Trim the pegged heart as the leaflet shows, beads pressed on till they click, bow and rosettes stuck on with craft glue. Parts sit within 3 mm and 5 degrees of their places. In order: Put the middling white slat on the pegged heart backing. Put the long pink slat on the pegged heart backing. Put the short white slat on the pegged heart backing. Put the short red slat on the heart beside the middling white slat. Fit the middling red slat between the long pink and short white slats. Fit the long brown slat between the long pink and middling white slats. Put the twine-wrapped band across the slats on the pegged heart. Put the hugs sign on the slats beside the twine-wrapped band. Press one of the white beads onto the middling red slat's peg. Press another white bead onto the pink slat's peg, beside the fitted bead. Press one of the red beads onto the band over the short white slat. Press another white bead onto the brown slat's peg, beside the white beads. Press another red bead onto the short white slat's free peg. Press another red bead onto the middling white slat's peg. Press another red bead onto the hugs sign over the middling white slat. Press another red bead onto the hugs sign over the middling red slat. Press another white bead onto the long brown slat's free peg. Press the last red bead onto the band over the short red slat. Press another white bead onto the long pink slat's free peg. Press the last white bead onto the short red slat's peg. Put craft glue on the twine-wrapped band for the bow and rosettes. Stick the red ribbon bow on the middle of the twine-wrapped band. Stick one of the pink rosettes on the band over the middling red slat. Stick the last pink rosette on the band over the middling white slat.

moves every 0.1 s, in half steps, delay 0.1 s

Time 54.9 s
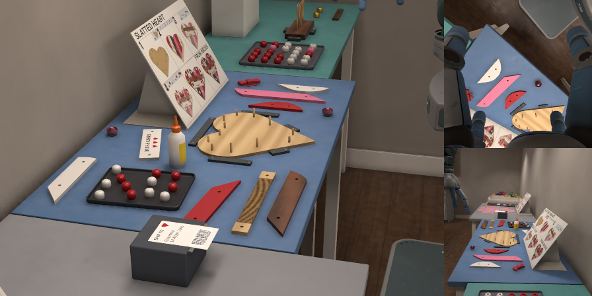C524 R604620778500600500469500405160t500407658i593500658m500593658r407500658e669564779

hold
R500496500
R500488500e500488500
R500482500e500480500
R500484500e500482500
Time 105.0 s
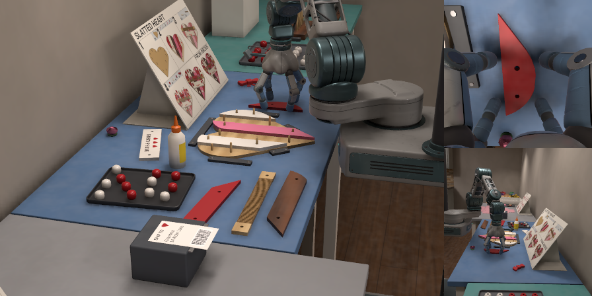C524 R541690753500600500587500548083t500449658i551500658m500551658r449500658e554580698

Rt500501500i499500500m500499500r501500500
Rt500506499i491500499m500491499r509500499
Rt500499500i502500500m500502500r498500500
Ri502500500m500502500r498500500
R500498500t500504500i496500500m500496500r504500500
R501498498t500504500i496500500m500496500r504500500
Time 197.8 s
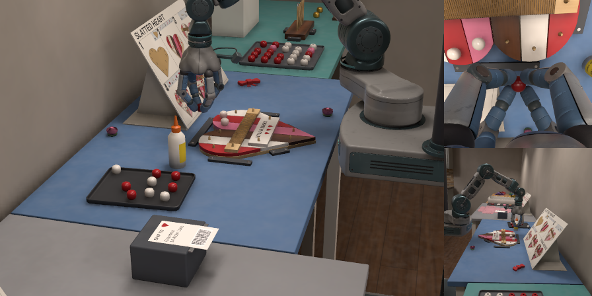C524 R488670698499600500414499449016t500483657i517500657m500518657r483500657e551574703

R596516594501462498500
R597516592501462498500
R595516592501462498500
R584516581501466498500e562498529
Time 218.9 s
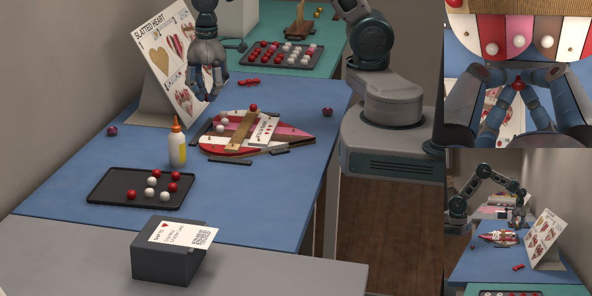C524 R492670715500600500415500448016t500483657i518500657m500517658r483500658e555574709

R581540584500514500500
R567538570501512498500
R540534544
R518530520500502500500
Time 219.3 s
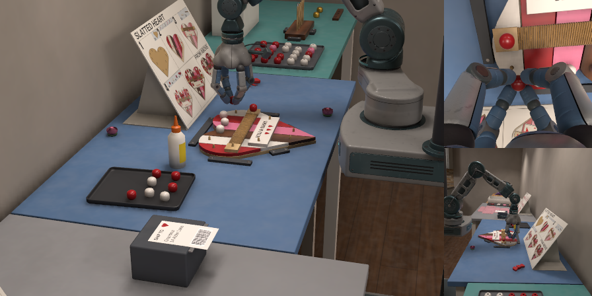C524 R508678732500600500410500455016t500483657i518500657m500517658r483500658e565573717

R503518503
R500508500
hold
hold
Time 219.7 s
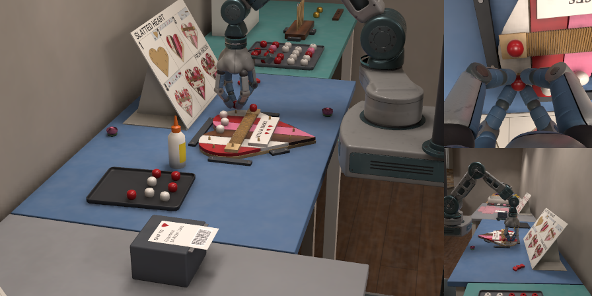C524 R508682733500600500410500456016t500483657i518500657m500517658r483500658e565574718

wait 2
R498502499
R498506499
R498510499
R500510500
R500508500
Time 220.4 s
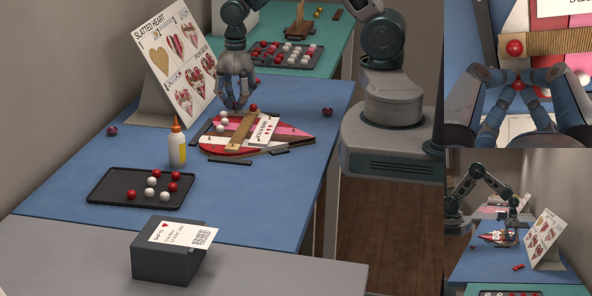C524 R508683733500600500410500456016t500483657i518500657m500517658r483500658e564575718

R500506500
hold
hold
R500500500
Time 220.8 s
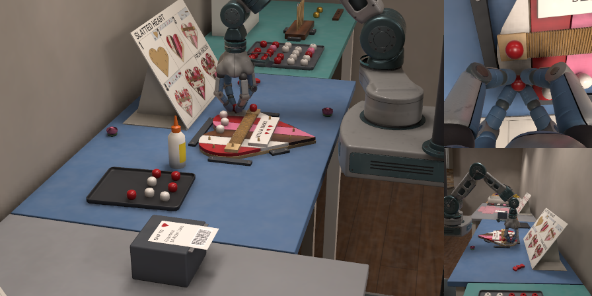C524 R508684733500600500410500456016t500483657i518500657m500517658r483500658e564575719

hold
R500502500t500509495i486499493m500484491r516499491
R500508500t500511494i483499491m500481489r519499489
R500514500
R500516500i482499491m500481489
R500516500r519499489
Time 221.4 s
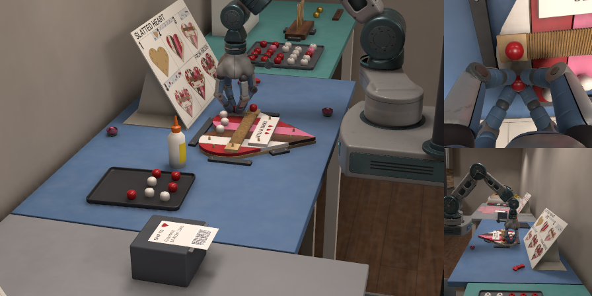C524 R508685733499600500410500456015t500483657i518500657m500517657r484500657e563575719

hold
R500514500
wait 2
R500506500
R500498500t500509496i486500493m500486493r514500493
R500498500t500503499i495500498m500495498r505500498
